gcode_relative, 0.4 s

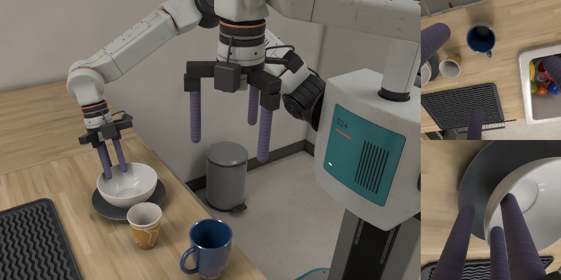R 613 -375 63, -6 32 -95, -93 32 17, 36. L 514 21 341, 0 0 -100, 0 100 0, 116. Camera 831 442 652, -46 -72 -52, -85 53 1

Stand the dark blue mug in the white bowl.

T1 G91 G1 X2.3 Y-16.5 Z49.3 A0.1 B-0.1 C0.0 S50.9
